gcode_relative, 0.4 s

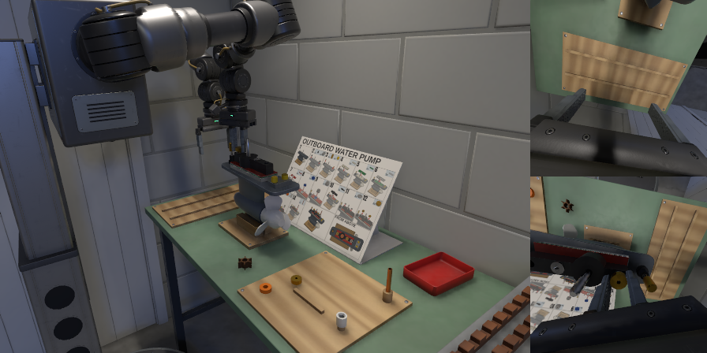R 446 21 265, 0 0 -100, -41 91 0, 27. L 469 250 213, 0 0 -100, -100 -4 0, 110. Base. Camera -77 -959 560, 50 80 -34, 84 -54 -3

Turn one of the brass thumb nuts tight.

T1 G91 G1 X-0.2 Y-0.5 Z-0.1 A0.0 B0.0 C23.9 S41.9
